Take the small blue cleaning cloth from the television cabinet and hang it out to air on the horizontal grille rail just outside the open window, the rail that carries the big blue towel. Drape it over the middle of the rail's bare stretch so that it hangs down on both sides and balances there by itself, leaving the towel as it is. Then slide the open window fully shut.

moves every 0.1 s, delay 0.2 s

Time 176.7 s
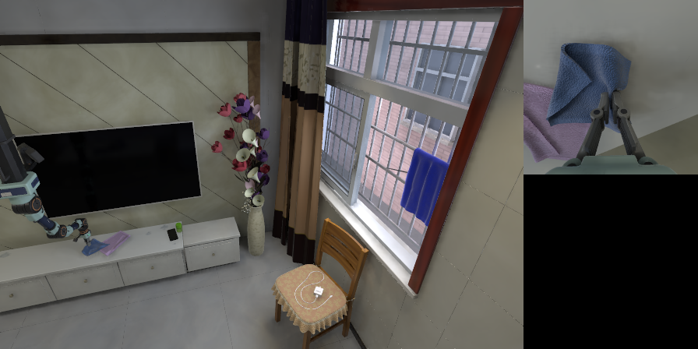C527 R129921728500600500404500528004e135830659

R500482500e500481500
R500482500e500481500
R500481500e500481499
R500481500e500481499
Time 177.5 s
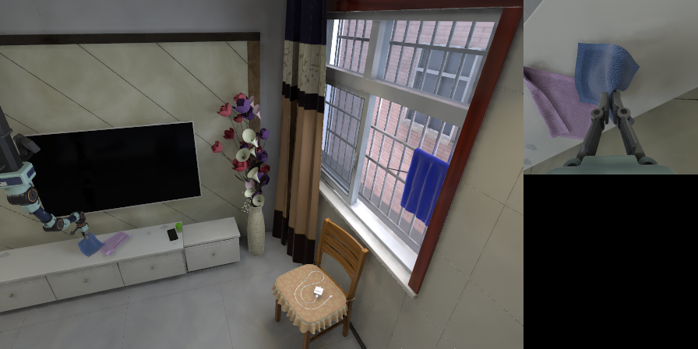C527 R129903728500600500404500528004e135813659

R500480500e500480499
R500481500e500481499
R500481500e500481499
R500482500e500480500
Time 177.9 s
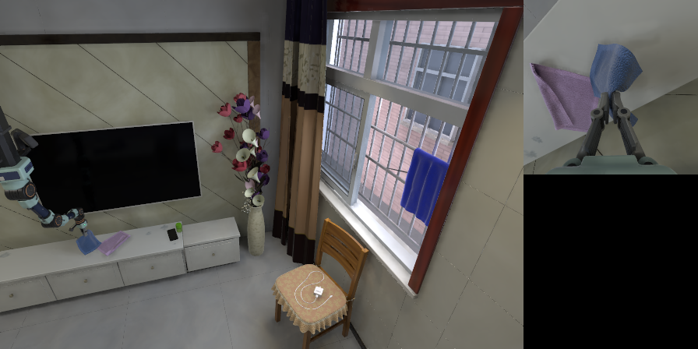C527 R129894728500600500404500528004e135805659

R500481500e500480500
R500480500e500480499
R500481500e500480500
R500482500e500480500
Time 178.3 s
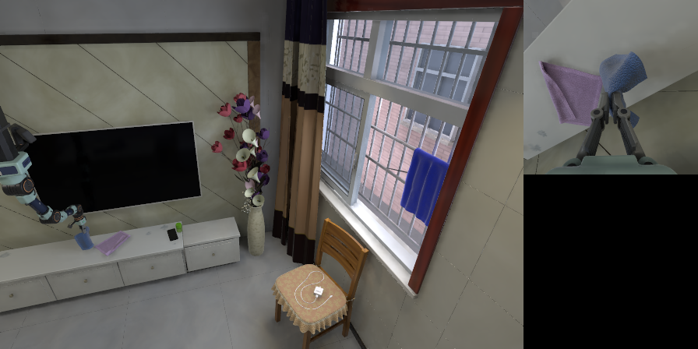C527 R129886728500600500404500528004e135796659

R500480500e500481499
R500481500e500481499
R500482500e500480500
R500481500e500480500
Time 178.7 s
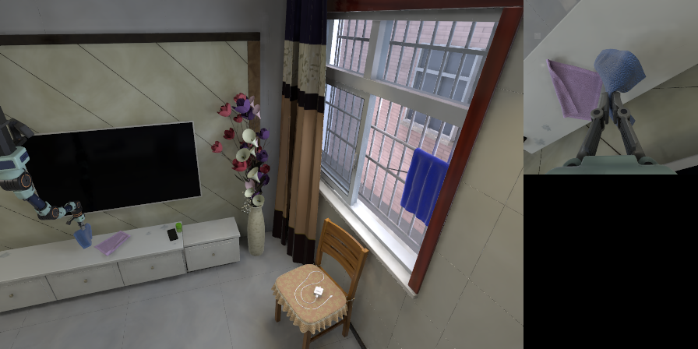C527 R129877728500600500404500528004e135788659

R500480500e500480500
R500480500e500480499
R500480500e500480499
R500481500e500480500
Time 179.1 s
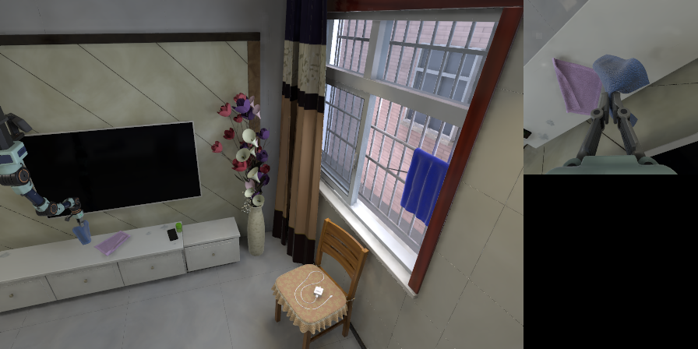C527 R129869728500600500404500528004e135779659

R500481500e500480500
R500481500e500480500
R500481500e500479500
R500483500e500479502
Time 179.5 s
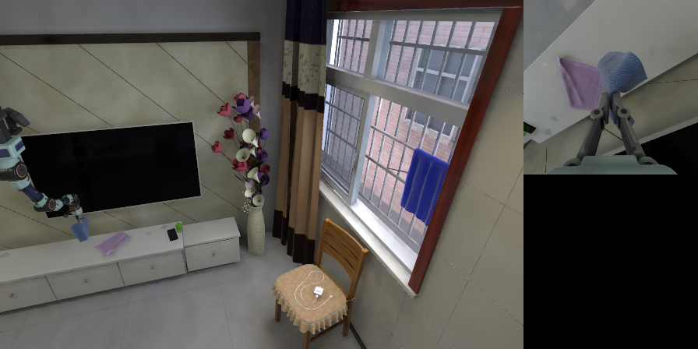C527 R129860728500600500404500528004e135771659

R500486501e500479503
R500490501e500485502
R500494500e500493500
Re500498499
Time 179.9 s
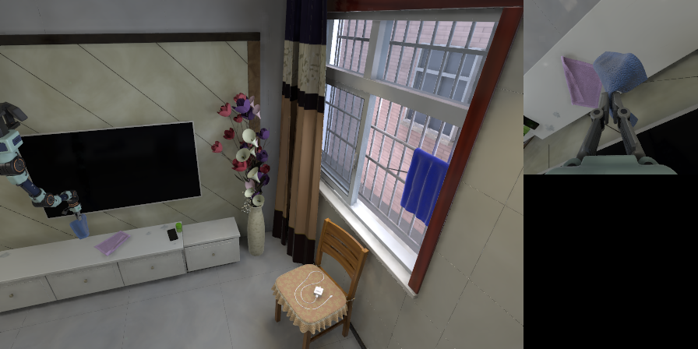C527 R129853728500600500404500528004e135762660

hold
hold
hold
hold
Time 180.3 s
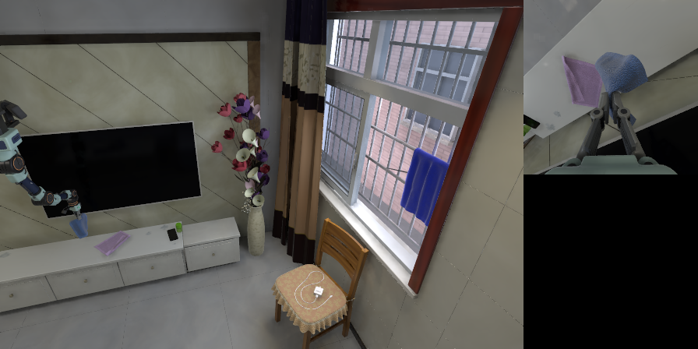C527 R129852728500600500404500528004e135760660

hold
hold
hold
hold
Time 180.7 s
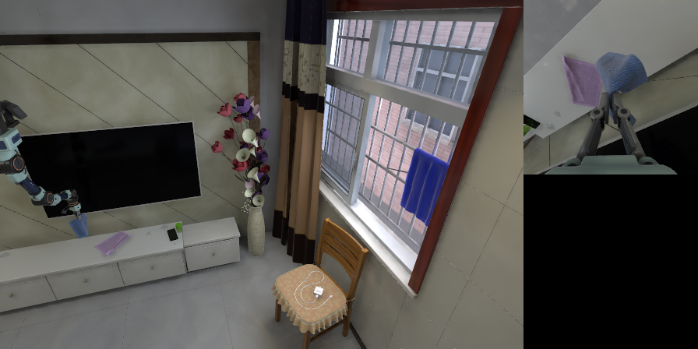C527 R129852728500600500404500528004e135760660

hold
hold
hold
R507494505502500501500
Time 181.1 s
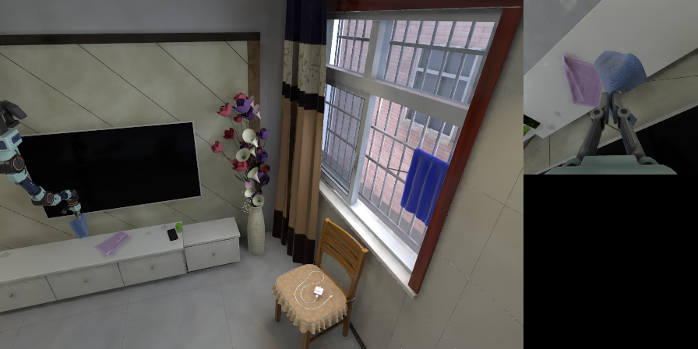C527 R129852728500600500404500528004e135760660

R515486510503501502500
R525478515504501502500
R533472521506500502500
R542465523508500503500
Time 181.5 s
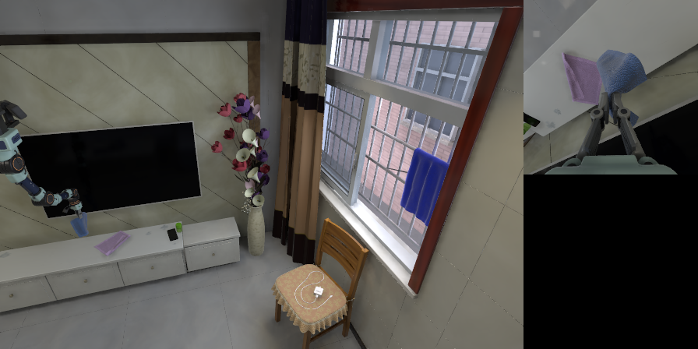C527 R132849730499600502404498528004e136760659

R546461522509500503500
R549459518510500501500
R550457515510500500500
R549457509510500500500
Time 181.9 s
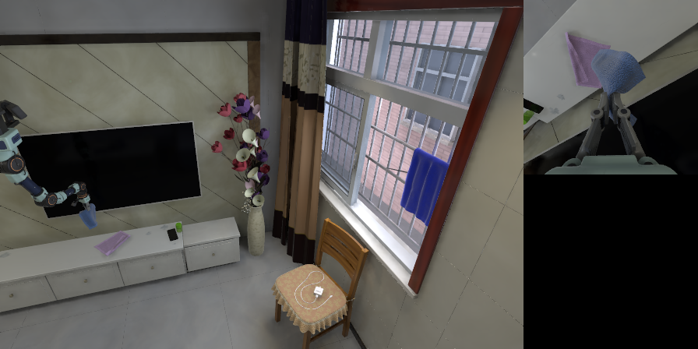C527 R149834739494599513404491528004e142761658

R550457506510499499500
R550457501509499498500
R550455498510499497500
R548455494510498495500
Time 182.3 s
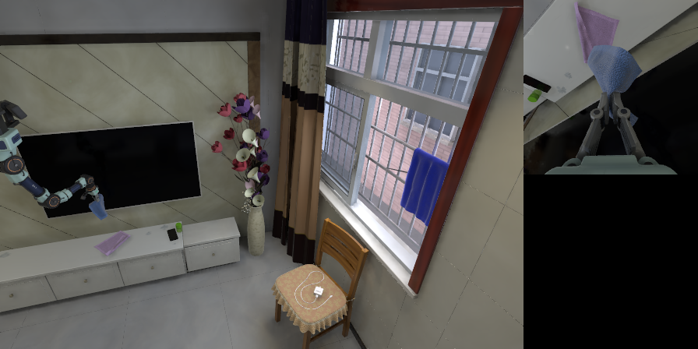C527 R171815744494596528404487525004e148761655

R548455490510498494500
R548455487509498494500
R546456485509498493500
R545454481509498491500
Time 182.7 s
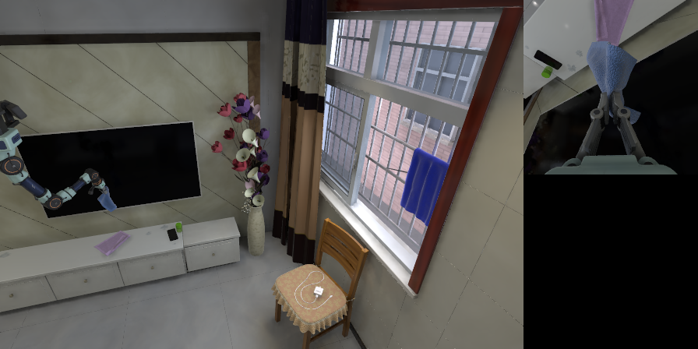C527 R192795741500591542403490521004e154761653

R542455478508498490500
R541455475507498490500
R540455474507498489500
R540454471507497487500
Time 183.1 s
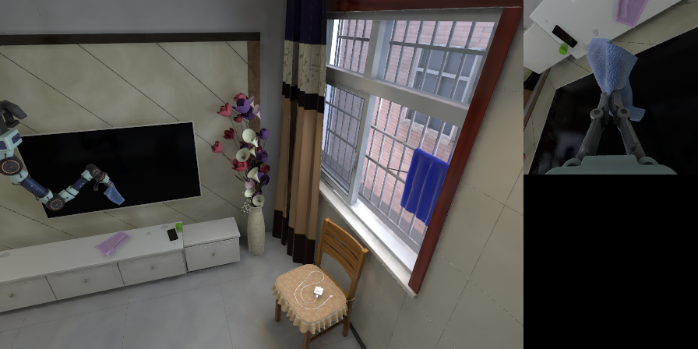C527 R211775733509584554402499517004e160760650

R538454469506498486500
R536455467505498485500
R534454466504498485500
R534453463503499484500
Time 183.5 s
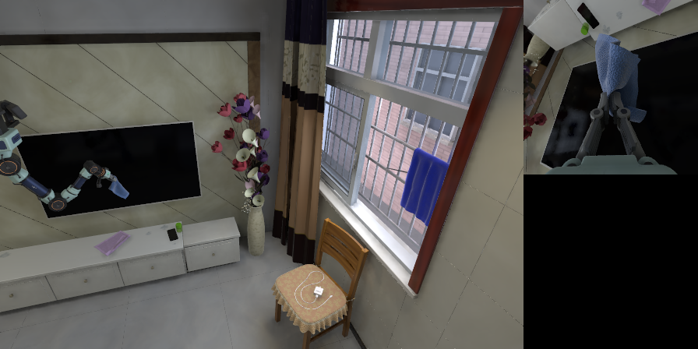C527 R228756720521575562402515515004e167759648

R533453463503499483500
R531454462502499482500
R529454462501499482500
R528453461500499482500
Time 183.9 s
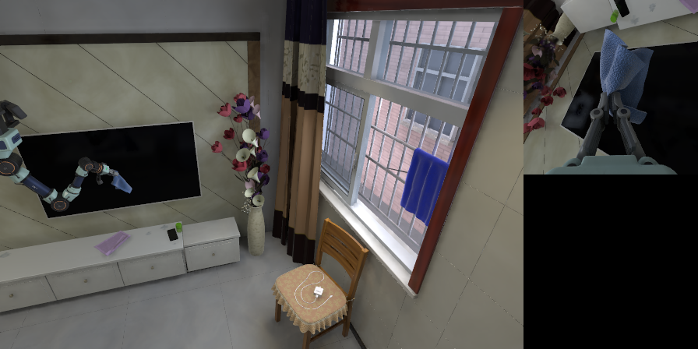C527 R243736704536565567408537514004e177756644

R527453461500500481500
R526451461499500481500
R524451462498500481500
R523449462498500481500
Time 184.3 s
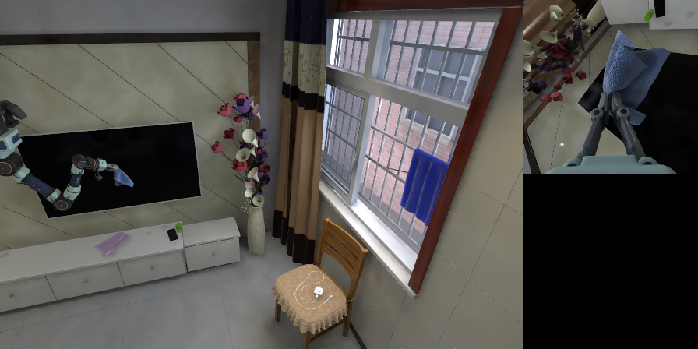C527 R255715687551553568421560512004e188750638

R521449462498501481500
R519448463497501481500
R517448465497501482500
R515445467497501482500
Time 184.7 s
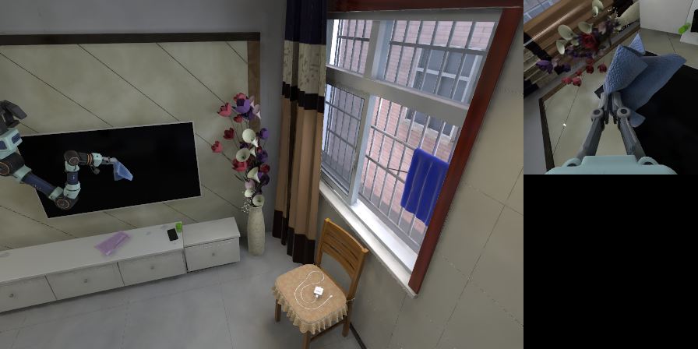C527 R265693670564539566441580510004e200741630

R512443469497501483500
R509441471497500483500
R507439473497500483500
R504439477497499484500
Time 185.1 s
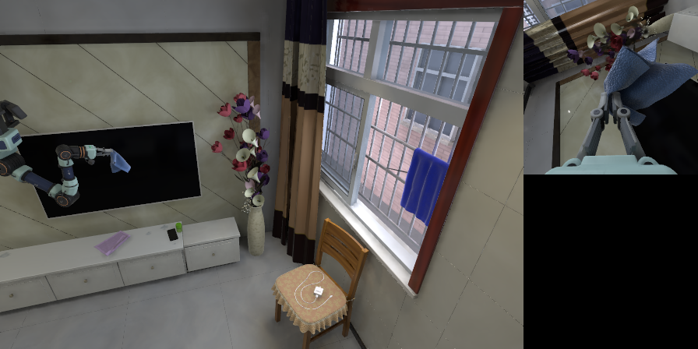C527 R271669655573525564464593506004e210729620

R501436481498499484500
R497441487499498486500
R495451493500498489500
R496463496500498492500
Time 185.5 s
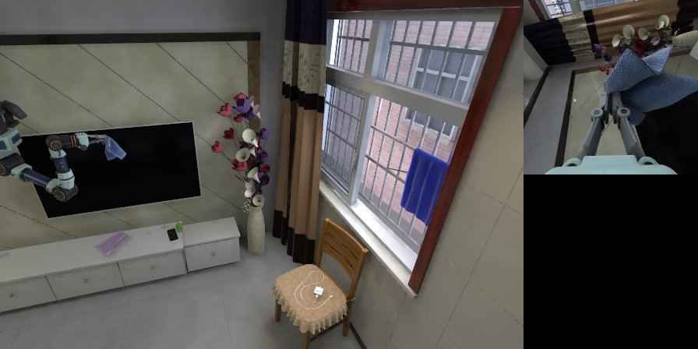C527 R273642645576510564486599501004e218711610

R497476498500499494500
R498489499
hold
hold
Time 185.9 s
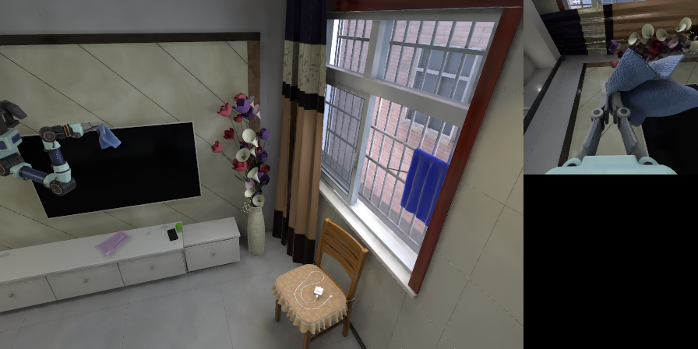C527 R271625643575501566499600499004e221700606

hold
hold
hold
R500500500500500499500
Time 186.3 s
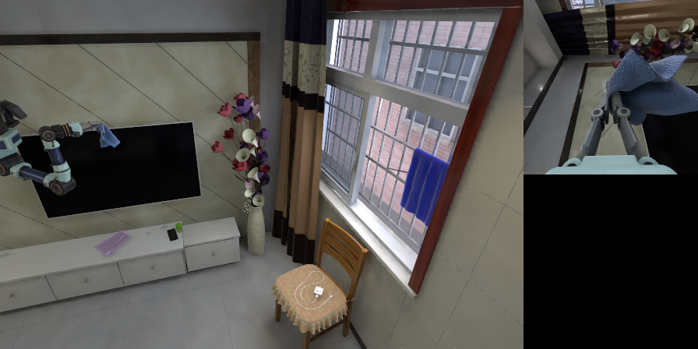C527 R271624643575501566499600500004e221700605

B499496500
B497490500
B495484500
R501500500 B494479500
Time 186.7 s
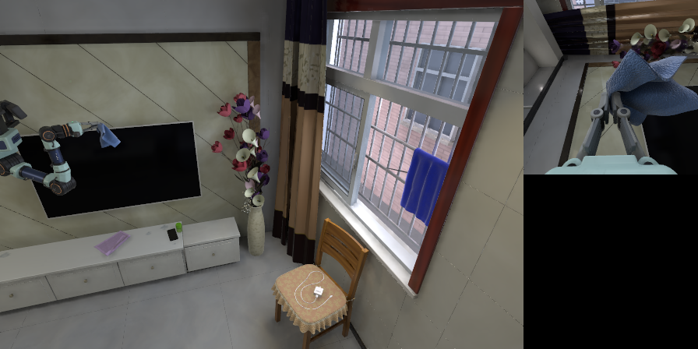C527 R271624643575500566500600500004e222700605

B493474500
B491469500
B489464499
B488459499
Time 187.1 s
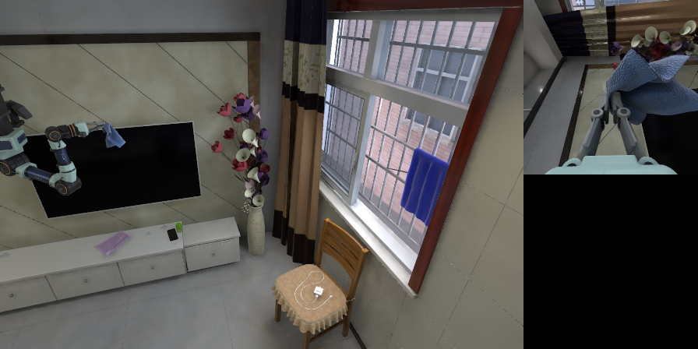C527 R281624643575500566500600500004e231700606

B487454500
B486451500
B485447500
B484443500
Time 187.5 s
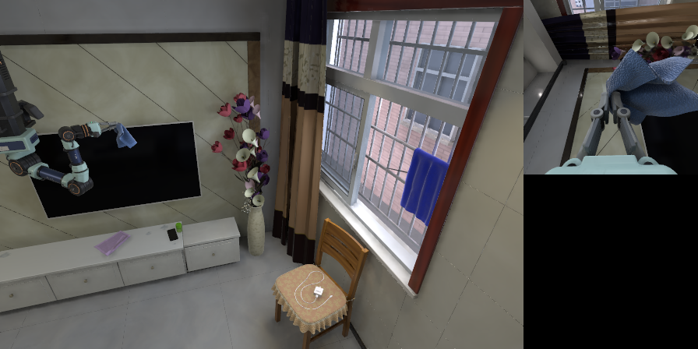C527 R299624643575500566500600500004e249700606

B483440499
B481437499
B481436500
B481432500
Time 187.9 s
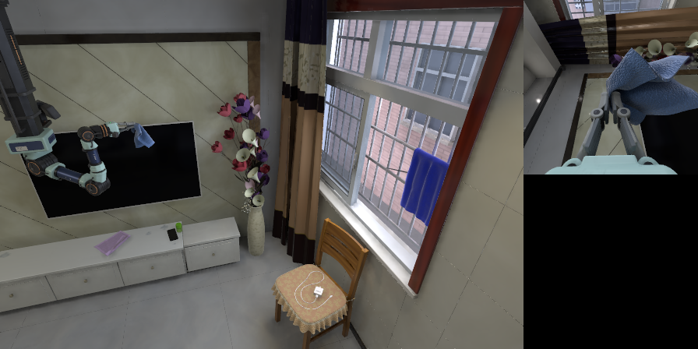C527 R325624643575500566500600500004e275700606

B481431499
B480429499
B479430500
B480431500
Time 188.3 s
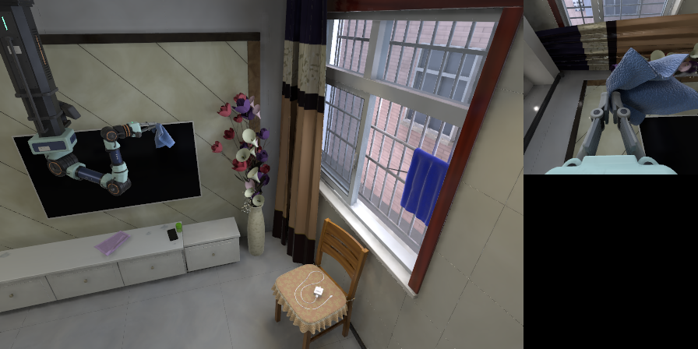C527 R355624643575500566500600500004e305700606

B480429500
B480430499
B479430499
B480432499
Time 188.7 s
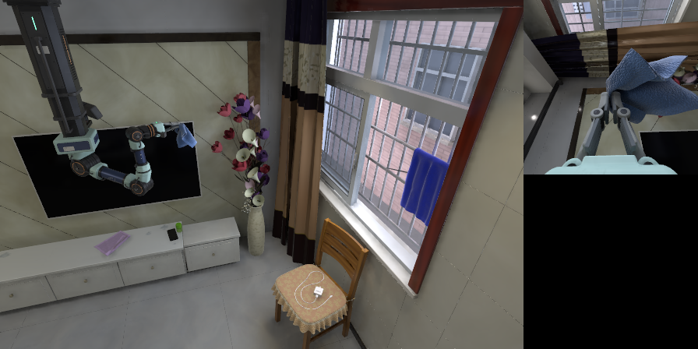C527 R387624643575500566500600500004e337700606

B481434500
B482436500
B483439500
B483442499
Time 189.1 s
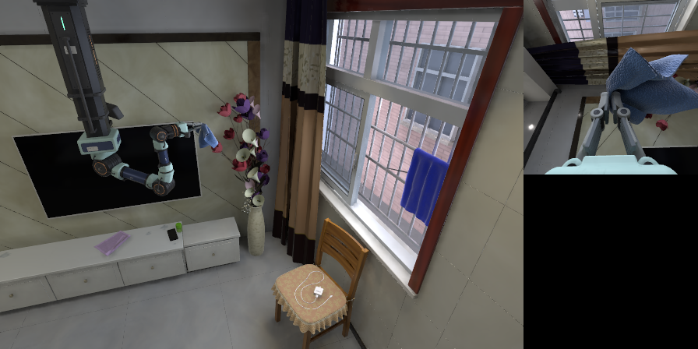C527 R419624642575500566500600500004e368700606

B484445499
B485450500
B486452500
B488458500
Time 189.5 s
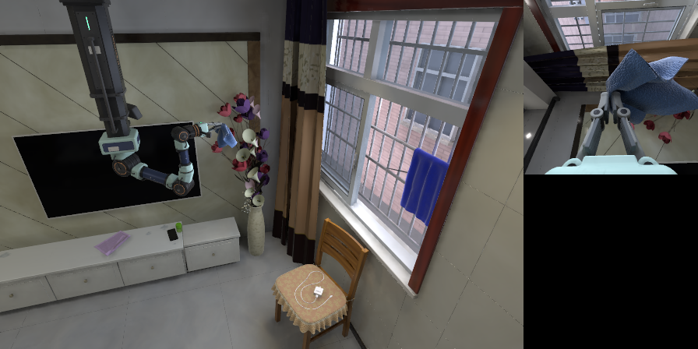C527 R445624642575500566500600500004e395700606

B490463500
B491468500
B492472500
B493477500
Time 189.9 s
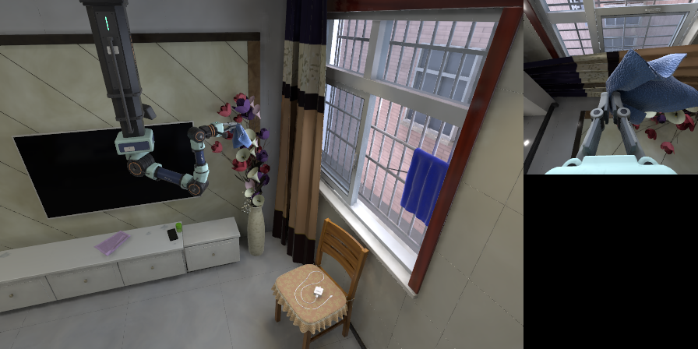C527 R465624642575500566500600500004e415700606

B495482500
B497488499
B498494499
B499497500
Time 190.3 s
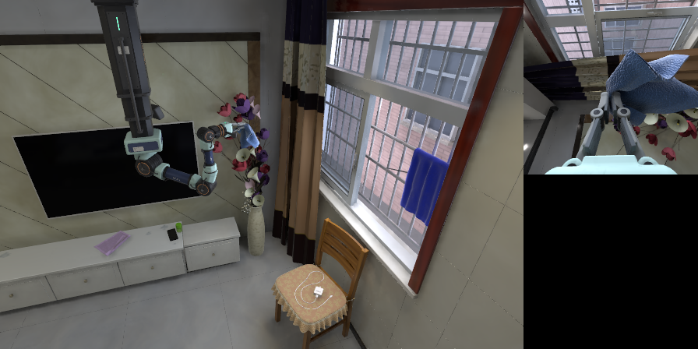C527 R476624642575500566500600500004e426700606

B499495501
B497490500
B495485500
B494479500
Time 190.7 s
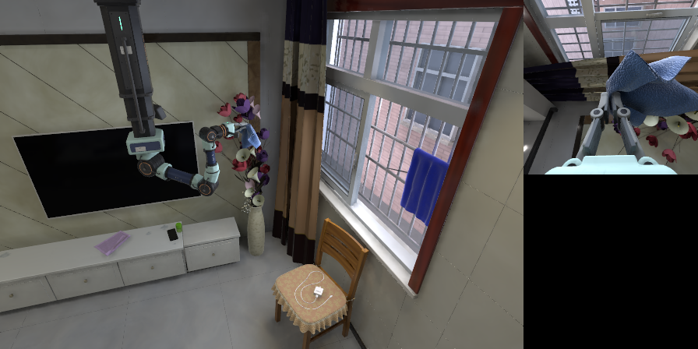C527 R478624642576500566500600500004e428700606

B493474500
B491468500
B489463500
B488459500
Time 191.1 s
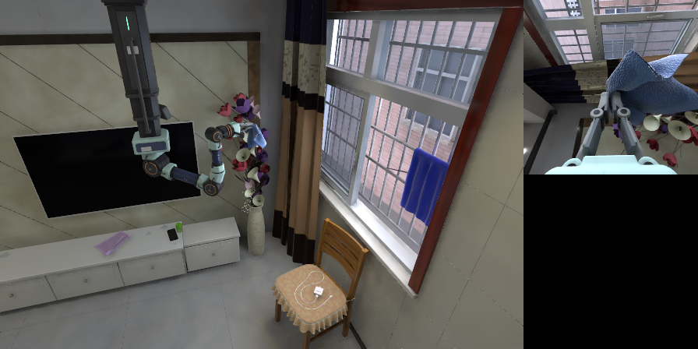C527 R487624642576500565500600500004e437700606

B487455501
B486451501
B485448500
B484444500
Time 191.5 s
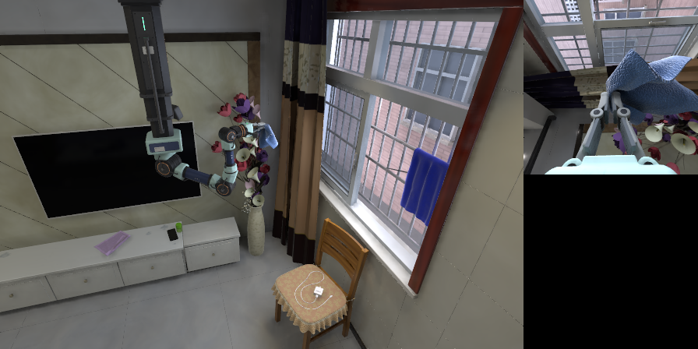C527 R506624642575500566500600500004e456700606

B482440500
B482437500
R500500500 B481435501
B480432501
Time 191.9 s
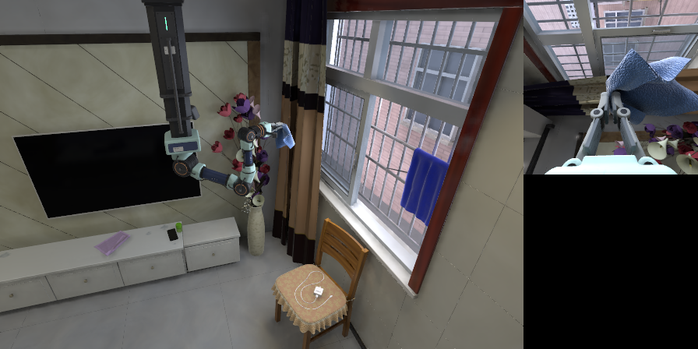C527 R531624642575500566500600500004e481700606

B480432500
B480431500
B480430501
B480429501
